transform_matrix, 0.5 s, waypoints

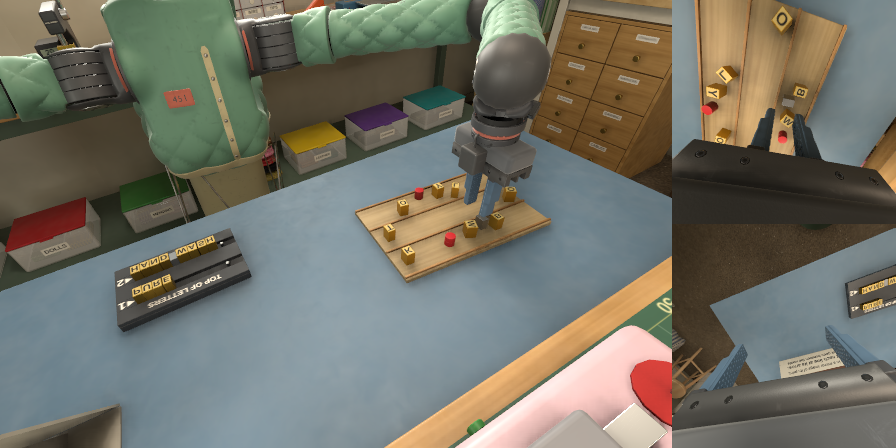R 632 -408 274, 0 0 -100, 0 100 0, 110. L 767 391 64, -1 0 -100, 100 8 -1, 26. Camera 1119 37 442, -72 22 -66, 36 93 -8
right matrix: -1.000 0.000 -0.002 0.632 0.000 1.000 -0.001 -0.408 0.002 -0.001 -1.000 0.274; gripper: 0.110
left matrix: -0.077 0.997 -0.008 0.767 0.997 0.077 0.004 0.391 0.005 -0.008 -1.000 0.064; gripper: 0.026

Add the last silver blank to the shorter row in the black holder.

right matrix: -1.000 0.000 -0.002 0.632 0.000 1.000 0.000 -0.408 0.002 0.000 -1.000 0.274
left matrix: -0.079 0.997 -0.006 0.770 0.997 0.079 0.006 0.408 0.007 -0.006 -1.000 0.057
